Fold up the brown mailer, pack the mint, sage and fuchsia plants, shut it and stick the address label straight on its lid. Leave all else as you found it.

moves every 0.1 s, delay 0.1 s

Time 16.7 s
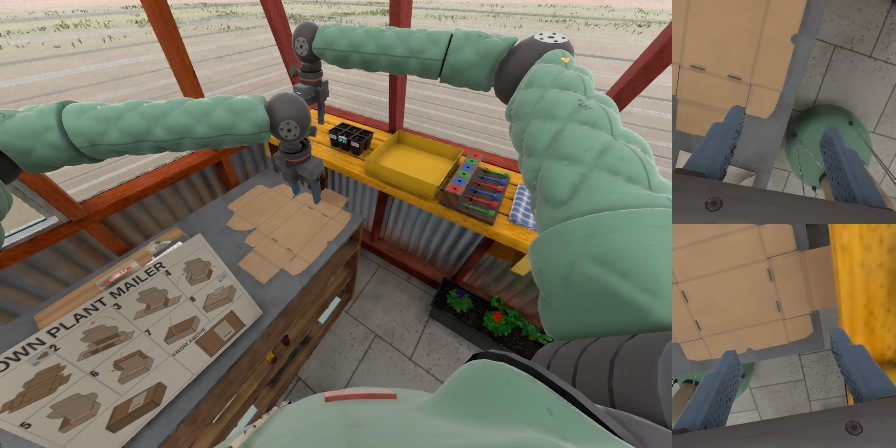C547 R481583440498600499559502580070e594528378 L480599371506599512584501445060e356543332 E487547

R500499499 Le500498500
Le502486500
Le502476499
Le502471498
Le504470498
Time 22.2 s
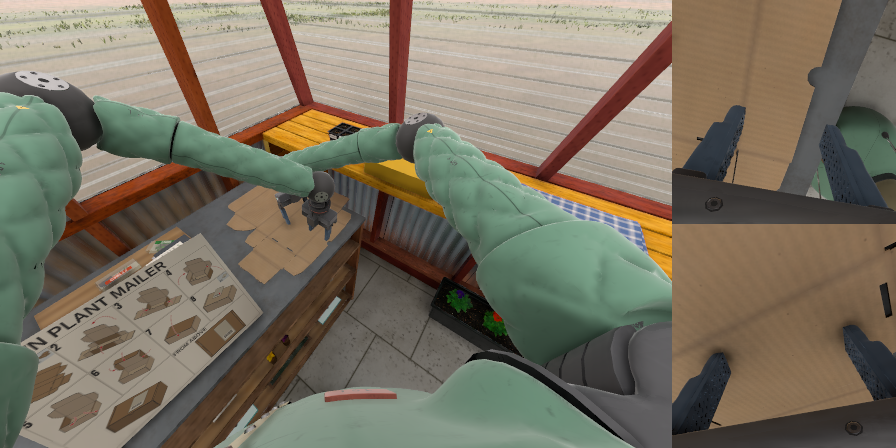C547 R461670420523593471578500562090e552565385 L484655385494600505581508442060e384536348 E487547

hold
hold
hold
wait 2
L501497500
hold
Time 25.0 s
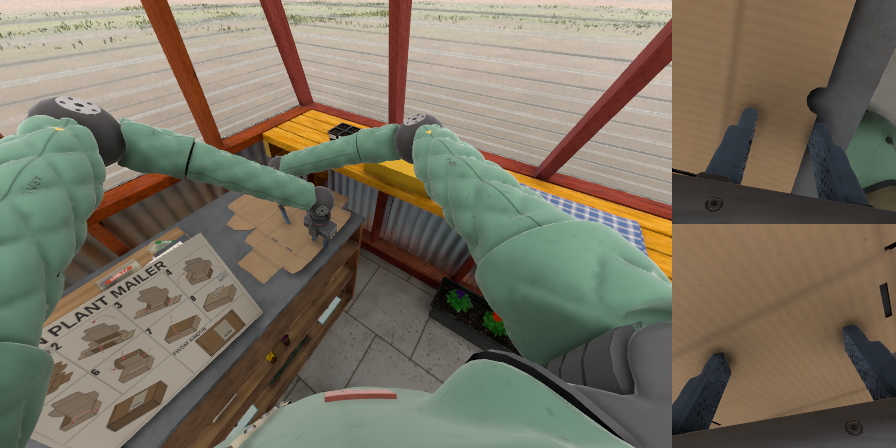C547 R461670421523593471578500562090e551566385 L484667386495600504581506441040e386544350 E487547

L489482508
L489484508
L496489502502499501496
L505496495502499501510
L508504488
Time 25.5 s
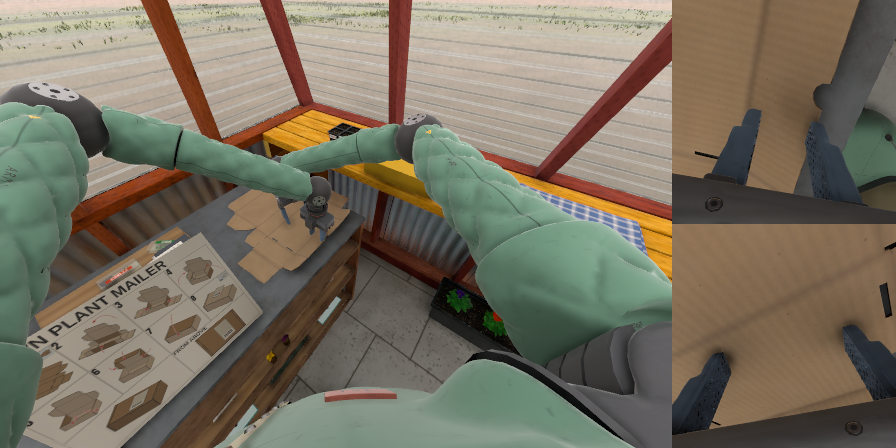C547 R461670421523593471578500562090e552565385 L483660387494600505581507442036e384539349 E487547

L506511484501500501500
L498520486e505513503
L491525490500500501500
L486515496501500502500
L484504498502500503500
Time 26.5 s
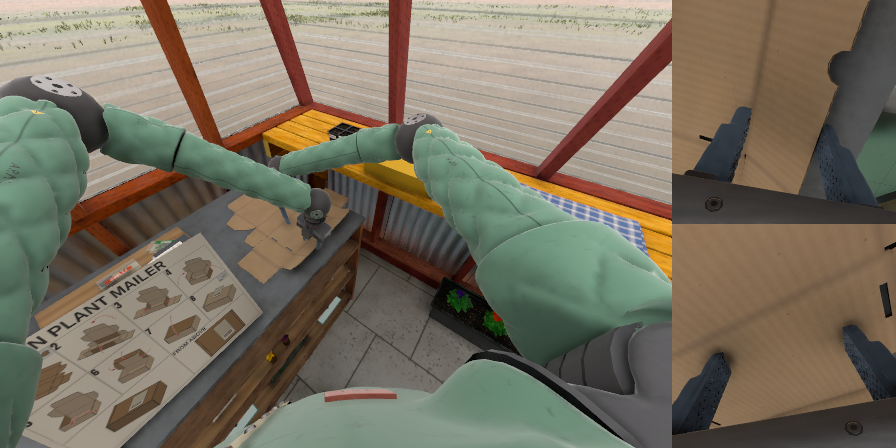C547 R461670420523593471578500562090e551565385 L475661383488599510580516442051e382536348 E487547

L475484515506502487500
L471489517510502488500
L470496519513501490500e460508476
L470505521513501491500
L470514520511501492500
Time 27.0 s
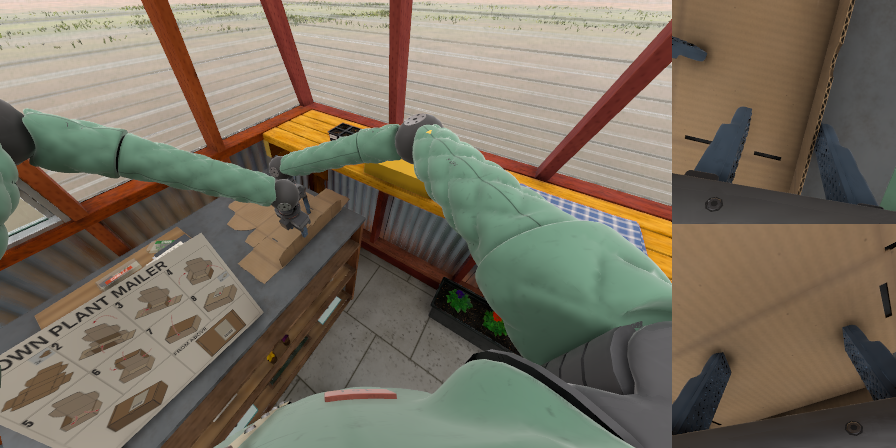C547 R461670421523593471578500562090e552566385 L463657393509596527581508442050e360538335 E487547

L474520517507501496500
L480521513
L486520510501500501500e503513503
L488523509
L489522508
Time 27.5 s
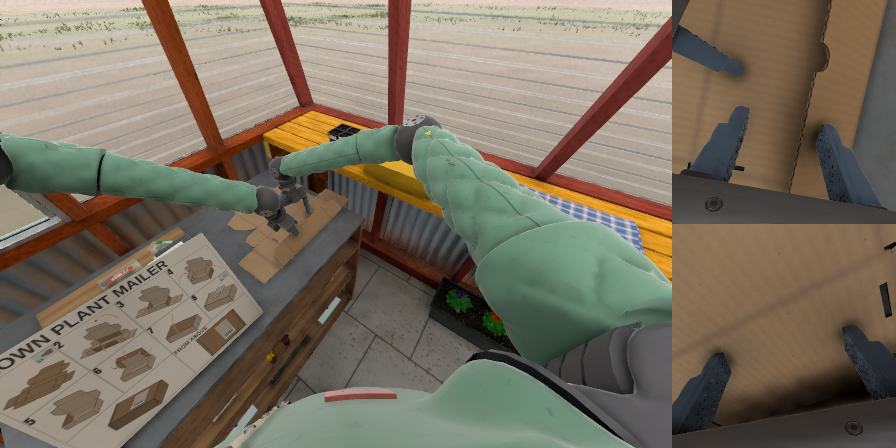C546 R461671422523593472578500562090e551566387 L456663399518594531581504441054e352544332 E487547

L490517506
L497502502503499506506
L504485496503499506500
L511472492e507483504
L516466488501500501510e507479503
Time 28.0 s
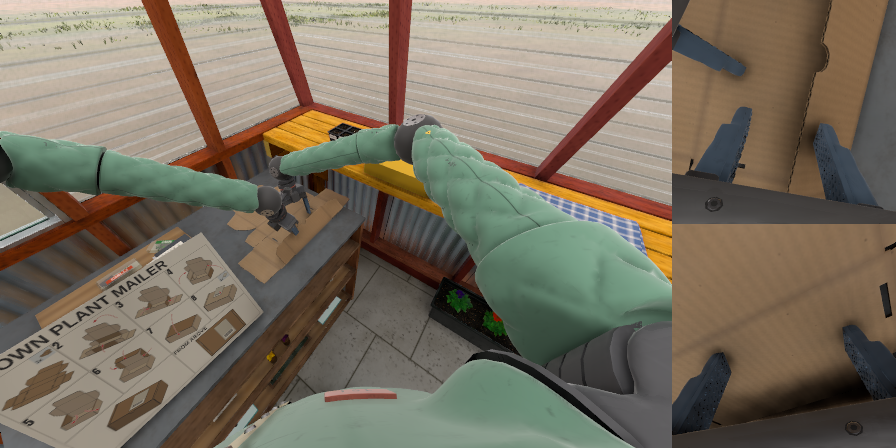C547 R462670421524593470578500562090e552565385 L458658396514594532581508442050e354540331 E487547

L523470483
L526479481
L519489487500500501496
L508496495
L502499499500500500500
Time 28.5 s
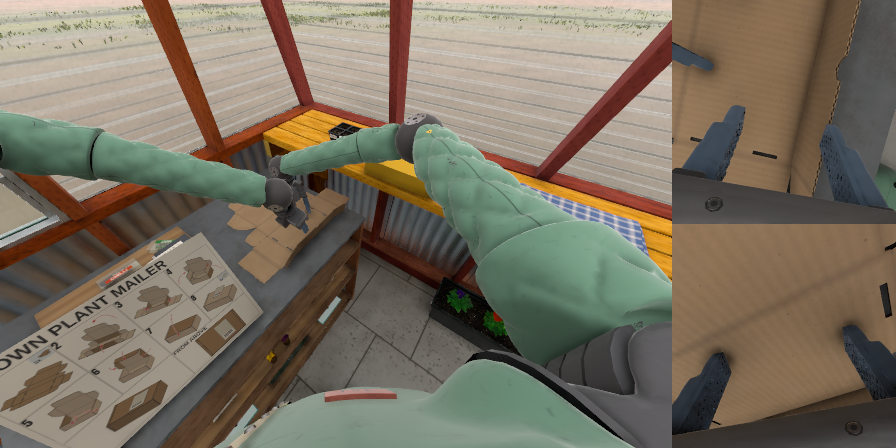C547 R461670421523593471578500562090e552565385 L467648390513594533581509442059e357535332 E487547

L500499500500500499496
hold
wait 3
L501500499
L502500499
hold
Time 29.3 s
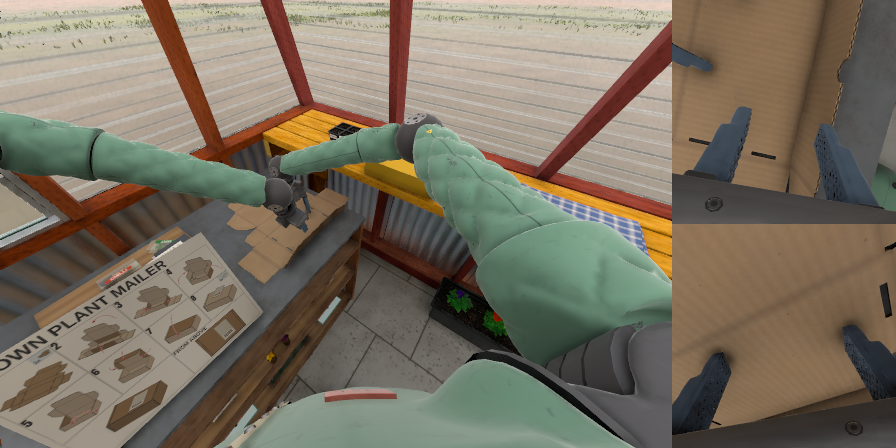C547 R461670421523593471578500562090e552565385 L467648390514593533581508442051e357535332 E487547

hold
hold
L508501479493500503519e511497508
L516502458487500506500e520492514
L519501450485499507500e524493516
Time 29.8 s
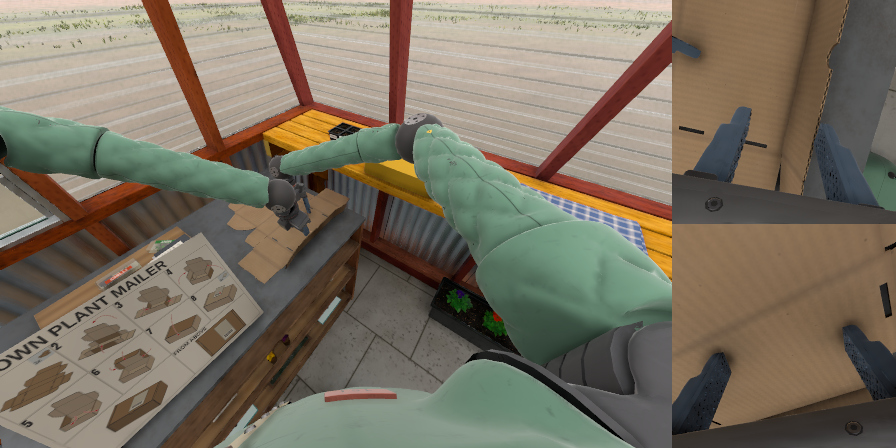C547 R462670420523593471578500562090e553565385 L469649384511596527581507441053e359534333 E487547

L520502449484499507500e524497516
L519505454485500506500e524503516
L517509461486500505500e521509515
L511520478491500503500e517517513
L501528493
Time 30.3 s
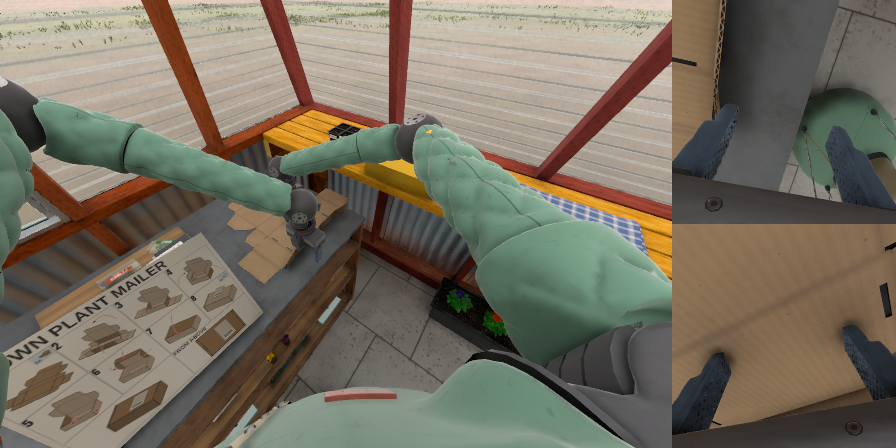C547 R461670421523593471578500562090e552565385 L478654360500600501581500441070e372534342 E487547

L482523496
L465512494
L459503505e471501481
L462500520501500500492e475499483
L479500535504499498500e487503491
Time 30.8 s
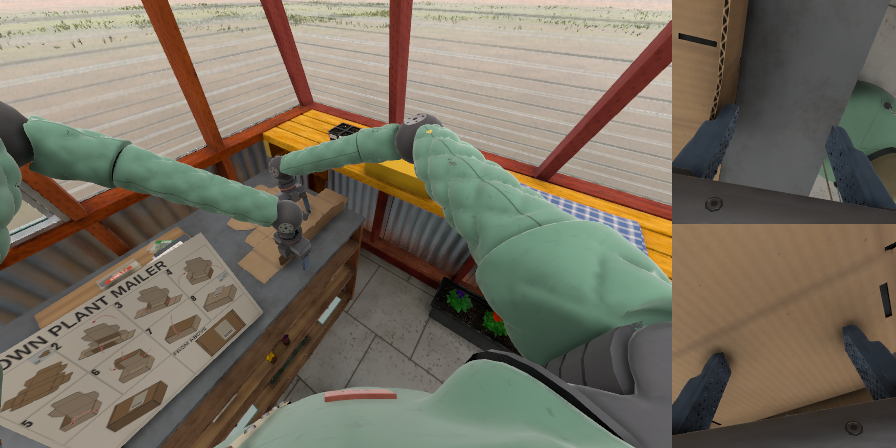C547 R462670421523593471578500562090e552565385 L463661363500600501581500441069e361537336 E487547

L496502543507499495476e496509498
L513508551512501492500e503518504
L523514546514502491480e508523508
R501500502500500501500 L497498491497500502500
hold
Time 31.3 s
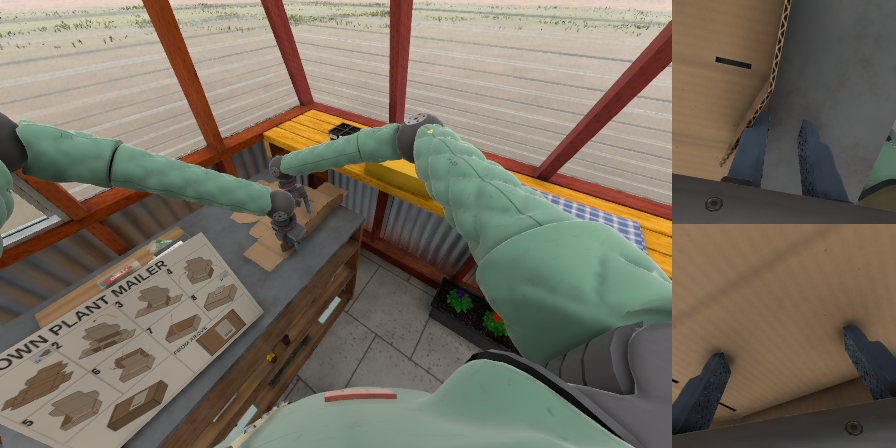C547 R462670420523593470579500562090e553565385 L464662378507599510582500442022e360539335 E487547

L494497480494499502500
hold
hold
hold
hold
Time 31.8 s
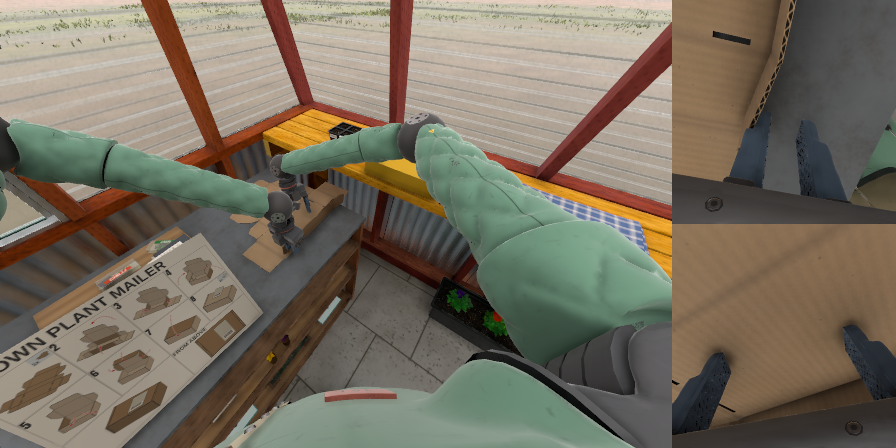C547 R462670420522593471579501561090e554565384 L462661372505600505582499443022e359538333 E487547

hold
hold
R501496499499500500460 L505501496502499508500
R501492499499500500460 L509504493504499515500
R501490499500500501460 L513505492506499517500
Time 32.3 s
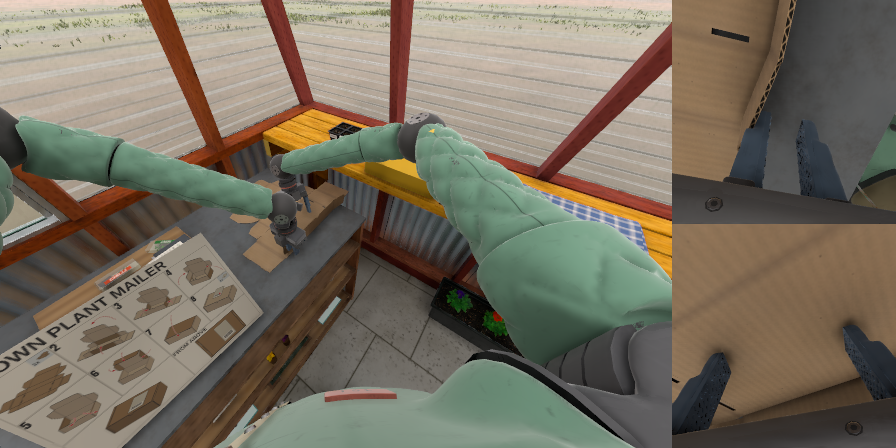C547 R462669420522593470579501562090e554565385 L463662371498600507582506444022e362537335 E487547

R502491502500500501506 L512505493505499516500e545496526
R501495519500498500500 L509506495503499510500
R500500534500496499500 L505506497501500504508
R499506524500497499500 L500505498e501514502
R500509507 L498502498e492517498
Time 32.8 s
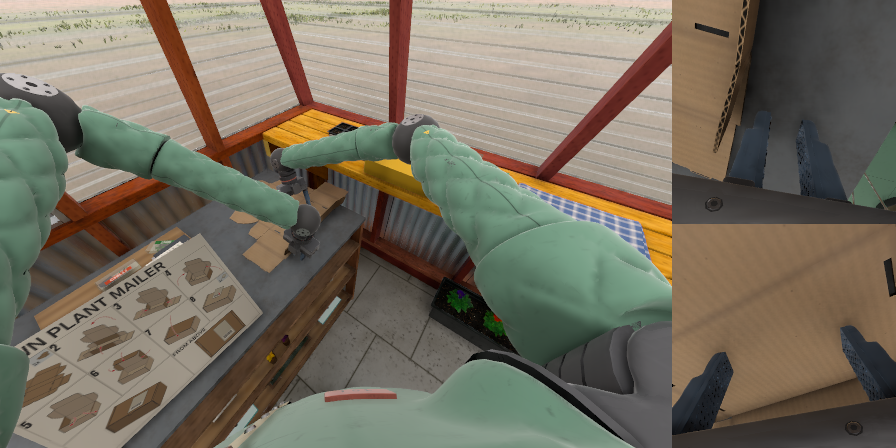C547 R462667430523593470577502564090e550566384 L467666369480597513580524445022e379535345 E487547

R502511498e488511498 L498500498e489518497
R503510497 L497499499501500500505e490517496
R503508497 L492499502503500498500e483511492
L486501506505500496510
R503508497 L486501510506500494500
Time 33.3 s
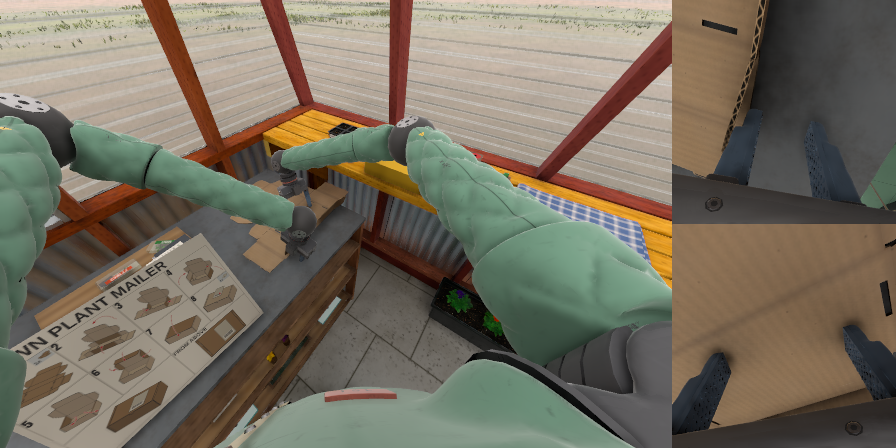C547 R462670431524593472576500565090e548567385 L463666371483597517581524446045e371542342 E487547

L491500512506500492513
L496498514504501490500
L500498515503501488512
L503498515503502488500
L505497514503502489500
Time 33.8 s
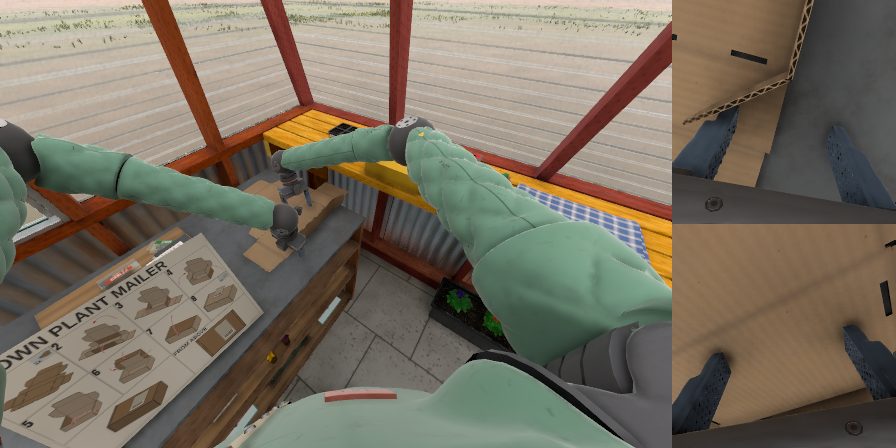C547 R462670431524593472576500565090e548567385 L461666378499597523584513447070e361545336 E487547

L505497509502501493500
hold
hold
L502499500
L502499501499501499500
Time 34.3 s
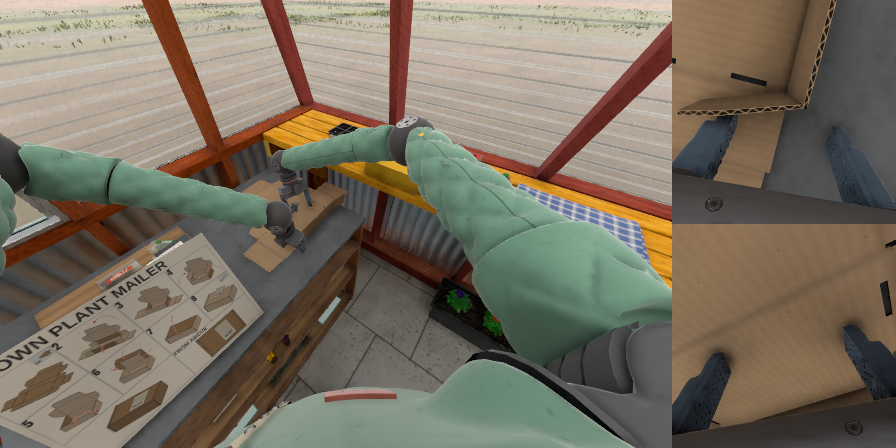C547 R462670431524593472576500565090e548567385 L462666381508596526584508446070e356547332 E487547

L504499509497502497500e504500503
L507498519495502495475e508499506
L516497528494501497500
L522498531496500500460
L518502523499500500475
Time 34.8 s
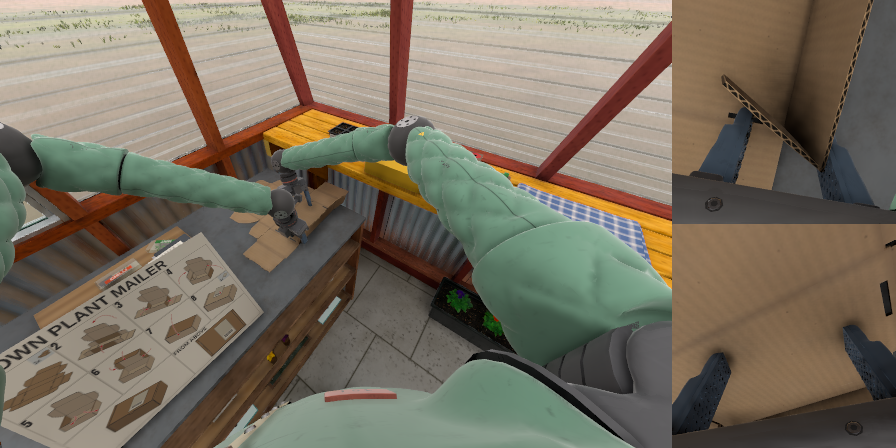C547 R462670431524593472576500565090e548566385 L467665390513598518583500444036e360546335 E487547

L509503515501500499489
L505502511503500498500
L507500511505501497500e504506503
L512498518508500495500
L516497524510500494500
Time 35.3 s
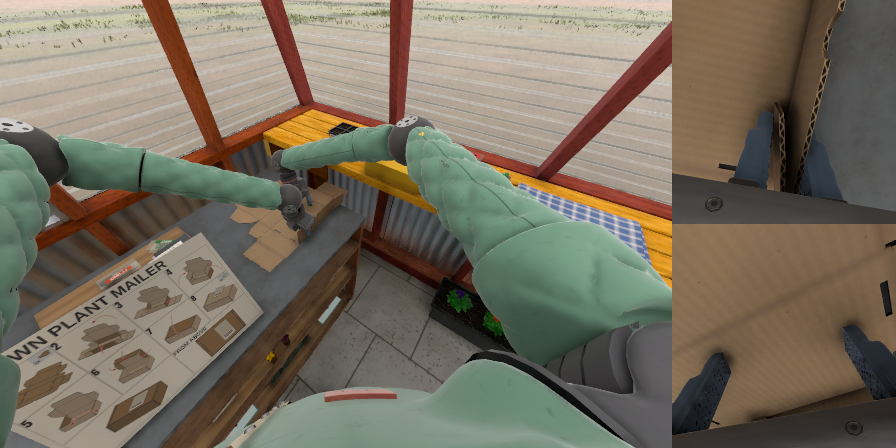C547 R462670431524593472576500565090e548567385 L473666400517595524583499444018e366549339 E487547

L518499524507500496500
R503506497 L517499520503500498500
R503497497 L513499510
R504487498499498501460 L507499500501500499491
R509481500500492503460
